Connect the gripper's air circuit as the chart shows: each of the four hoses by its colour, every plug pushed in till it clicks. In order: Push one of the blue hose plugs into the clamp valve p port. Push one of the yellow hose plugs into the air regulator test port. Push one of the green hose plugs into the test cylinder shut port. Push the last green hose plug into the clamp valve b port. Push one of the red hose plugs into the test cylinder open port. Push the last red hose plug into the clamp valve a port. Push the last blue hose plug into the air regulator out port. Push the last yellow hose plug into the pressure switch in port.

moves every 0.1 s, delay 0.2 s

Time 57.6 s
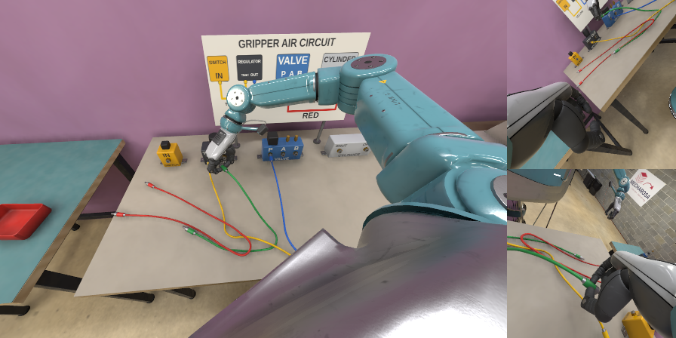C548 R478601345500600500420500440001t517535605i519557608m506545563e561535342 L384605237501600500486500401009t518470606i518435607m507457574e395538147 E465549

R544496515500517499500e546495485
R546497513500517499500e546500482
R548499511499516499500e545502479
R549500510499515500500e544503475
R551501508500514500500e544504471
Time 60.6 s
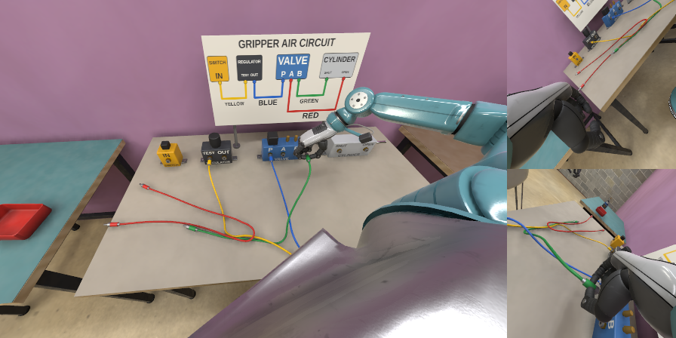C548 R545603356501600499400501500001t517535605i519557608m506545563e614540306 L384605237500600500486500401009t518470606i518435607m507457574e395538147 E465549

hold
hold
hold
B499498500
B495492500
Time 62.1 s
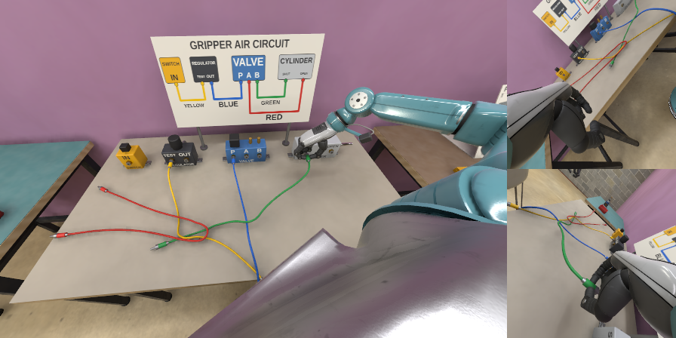C548 R545603356501600499400501500001t518535605i519557608m506545563e614540306 L384605237501600500486500401009t518470606i518435607m507457574e395538147 E465549

B471450500
R499500500501500500500 B475456500
B479463500
R499500500500500500500 B483471500
B488480499
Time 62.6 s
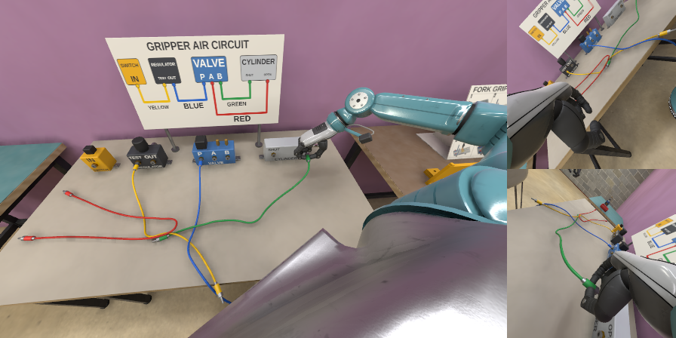C548 R545603356500600500400500500001t518535605i519557608m506545563e613540306 L384605237500600500486500401009t518470606i518435607m507457574e394538147 E465549

B494489499
R498499500
hold
hold
hold
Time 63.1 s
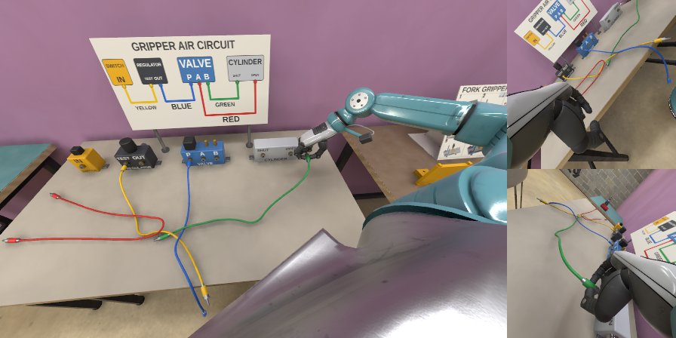C548 R545603356500600499400500501001t518535605i519557608m506545563e614540306 L384605237500600500486500401009t518470606i518435607m507457574e395538147 E465549

hold
hold
hold
hold
hold
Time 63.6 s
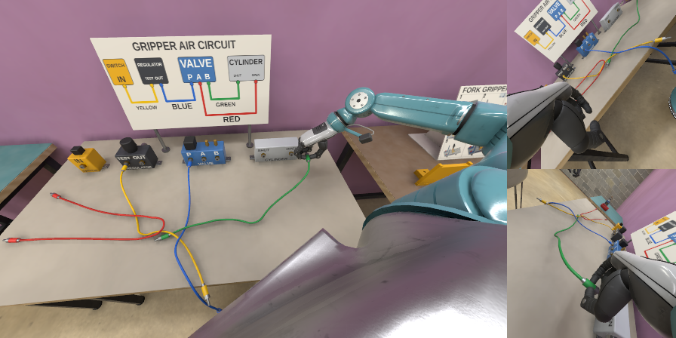C548 R545603356500600499400500501001t518535605i519557608m506545563e614540306 L384605237500600500486500401009t518470606i518435607m507457574e395538147 E465549

hold
hold
hold
hold
hold
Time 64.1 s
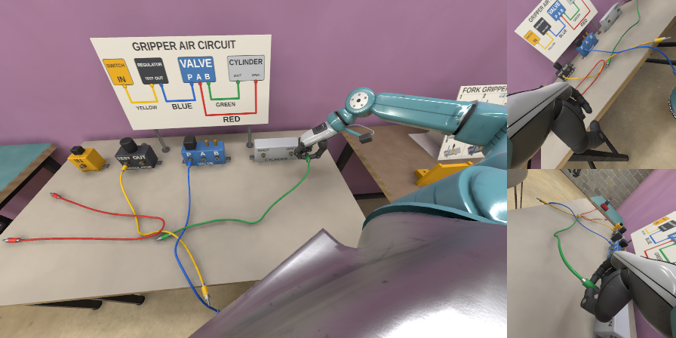C548 R545603356500600499400500501001t518535605i519557608m506545563e614540306 L384605237500600500486500401009t518470606i518435607m507457574e395538147 E465549

hold
hold
hold
hold
hold
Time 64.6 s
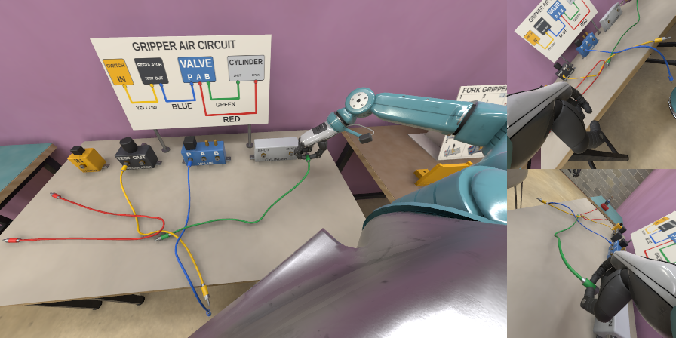C548 R545603356500600499400500501001t518535605i519557608m506545563e614540306 L384605237500600500486500401009t518470606i518435607m507457574e395538147 E465549

hold
hold
hold
hold
hold
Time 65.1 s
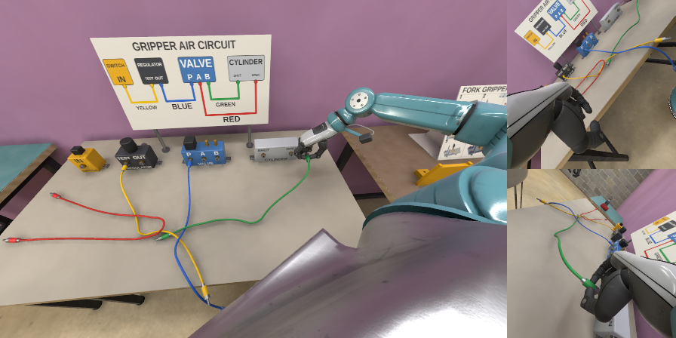C548 R545603356500600499400500501001t518535605i519557608m506545563e614540306 L384605237500600500486500401009t518470606i518435607m507457574e395538147 E465549

hold
hold
hold
hold
hold
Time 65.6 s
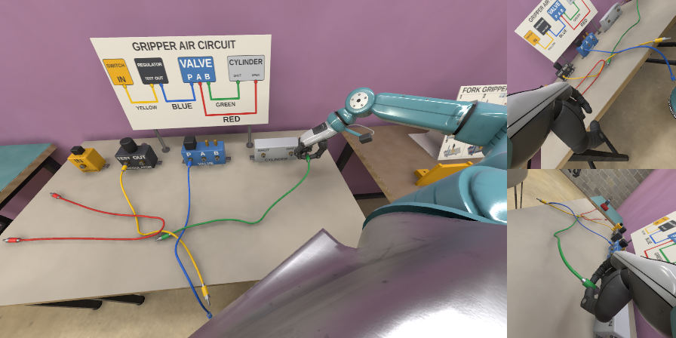C548 R545603356500600499400500501001t518535605i519557608m506545563e614540306 L384605237500600500486500401009t518470606i518435607m507457574e395538147 E465549

hold
hold
hold
hold
hold
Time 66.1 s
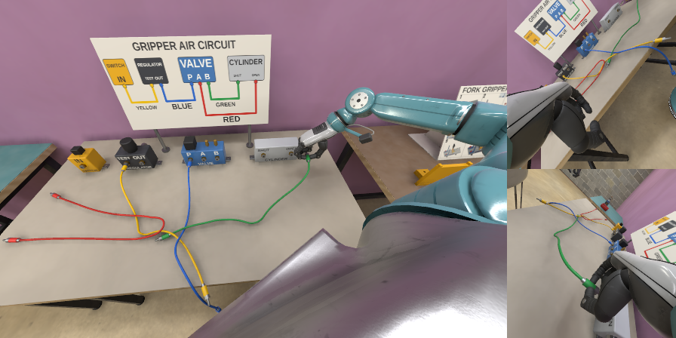C548 R545603356500600499400500501001t518535605i519557608m506545563e614540306 L384605237500600500486500401009t518470606i518435607m507457574e395538147 E465549

hold
hold
hold
hold
hold
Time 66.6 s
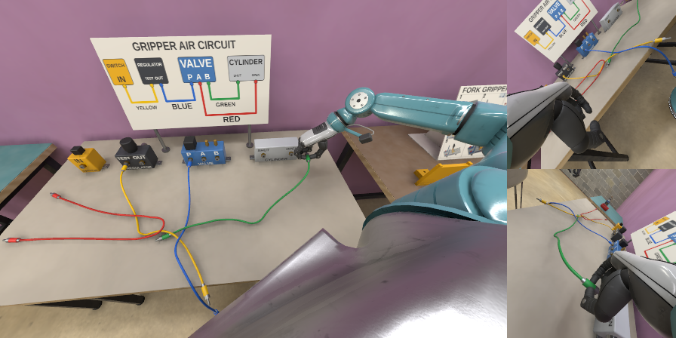C548 R545603356500600499400500501001t518535605i519557608m506545563e614540306 L384605237500600500486500401009t518470606i518435607m507457574e395538147 E465549

hold
hold
hold
hold
hold
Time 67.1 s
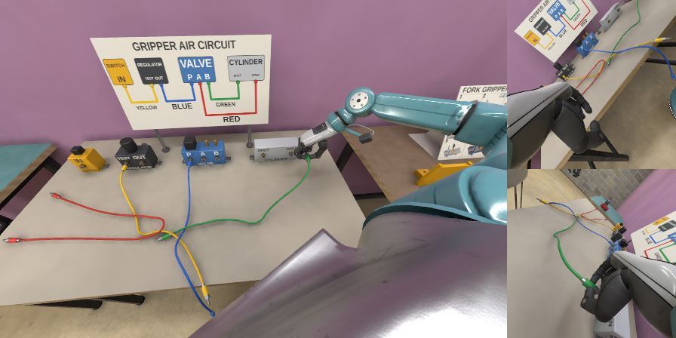C548 R545603356500600499400500501001t518535605i519557608m506545563e614540306 L384605237500600500486500401009t518470606i518435607m507457574e395538147 E465549

hold
hold
hold
hold
hold
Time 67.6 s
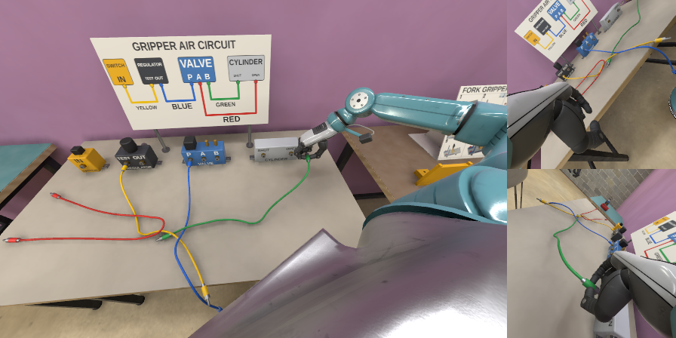C548 R545603356500600499400500501001t518535605i519557608m506545563e614540306 L384605237500600500486500401009t518470606i518435607m507457574e395538147 E465549

hold
hold
hold
hold
hold
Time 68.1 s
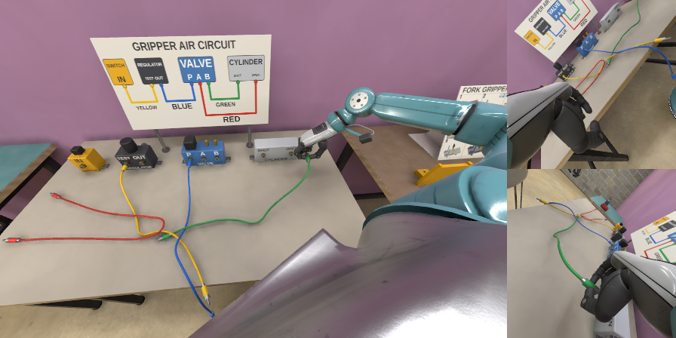C548 R545603356500600499400500501001t518535605i519557608m506545563e614540306 L384605237500600500486500401009t518470606i518435607m507457574e395538147 E465549

hold
hold
hold
hold
hold
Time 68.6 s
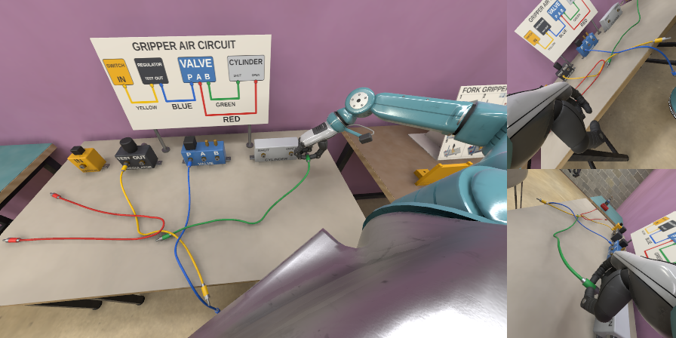C548 R545603356500600499400500501001t518535605i519557608m506545563e614540306 L384605237500600500486500401009t518470606i518435607m507457574e395538147 E465549

R508494501
R516489501
R523484502
R526482502
R528481503
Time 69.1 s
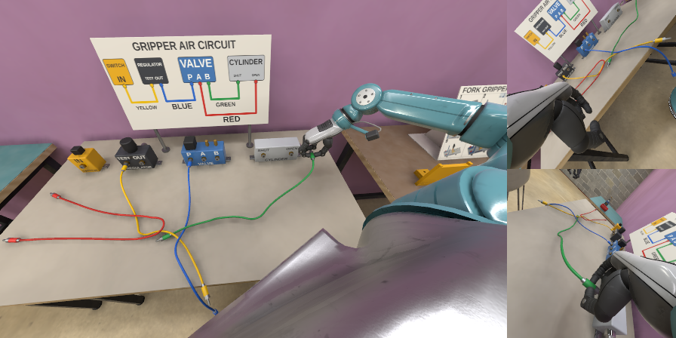C548 R551599356500600500400500501001t518535605i519557608m506545563e616541303 L384605237500600500486500401009t518470606i518435607m507457574e395538147 E465549

R528481503
R528480503
R527480502
R527481502
R528481503
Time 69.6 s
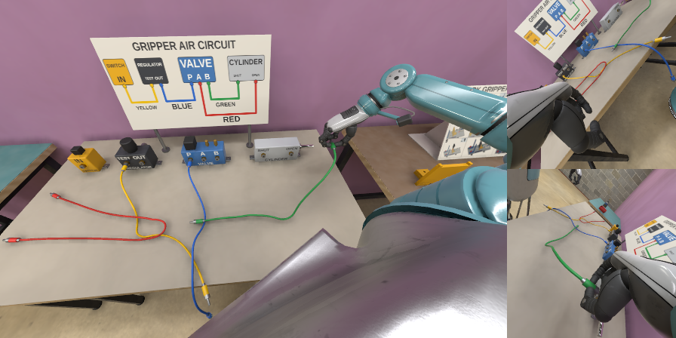C548 R565588358500600500400500501001t518535605i519557608m506545563e618542297 L384605237500600500486500401009t518470606i518435607m507457574e395538147 E465549

R528481503500499500500
R527481503e500503498
R523484502
R518488502
R510493501500500499500
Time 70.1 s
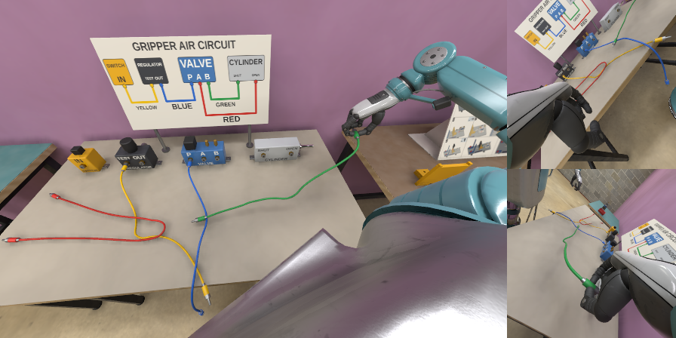C548 R579579359499600500400499500001t518535605i518557608m506545563e619543295 L384605237500600500486500401009t518470606i518435607m507457574e395538147 E465549

hold
hold
Rt501519489i504481488
R500500500
hold
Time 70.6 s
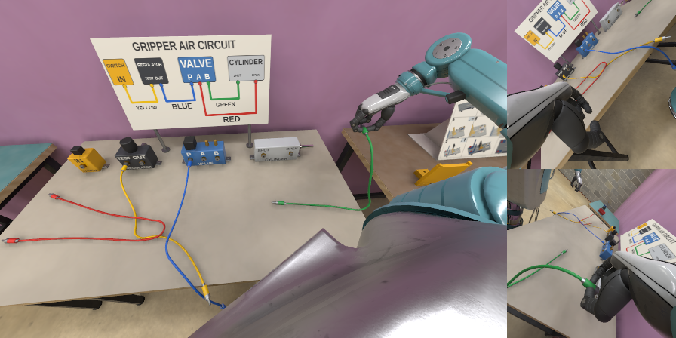C548 R582577359500600500400500500001t517535605i519557608m506545563e619542295 L384605237500600500486500401009t518470606i518435607m507457574e395538147 E465549

hold
hold
hold
hold
hold
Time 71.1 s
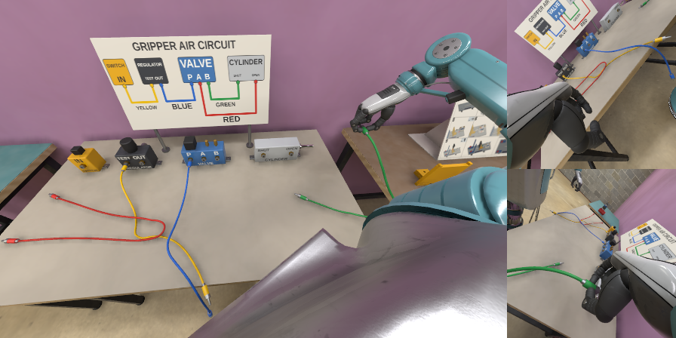C548 R582577359500600500400500500001t516535605i519557608m506545563e619542295 L384605237500600500486500401009t518470606i518435607m507457574e395538147 E465549

hold
hold
hold
hold
hold
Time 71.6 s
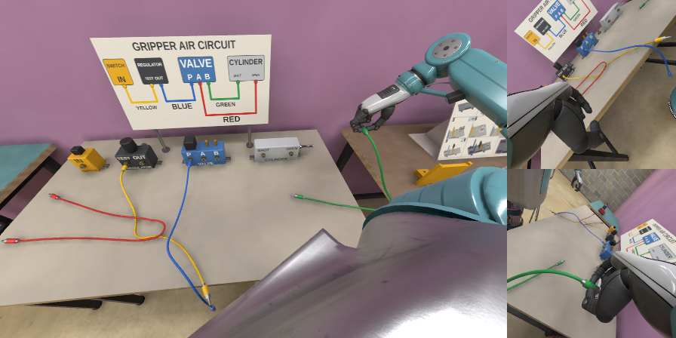C548 R582577359500600500400500500001t516535605i519557608m506545563e619542295 L384605237500600500486500401009t518470606i518435607m507457574e395538147 E465549

hold
hold
hold
hold
hold
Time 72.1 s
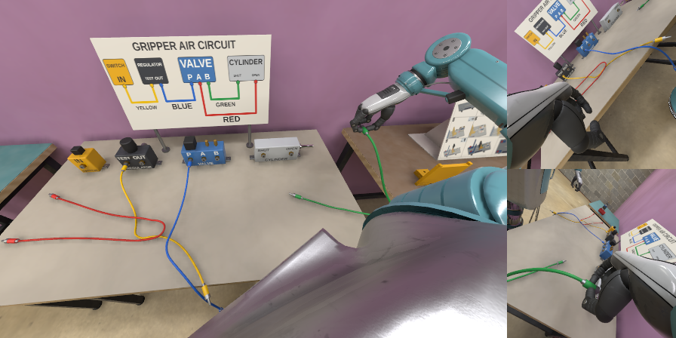C548 R582577359500600500400500500001t516535605i519557608m506545563e619542295 L384605237500600500486500401009t518470606i518435607m507457574e395538147 E465549

hold
hold
hold
hold
hold
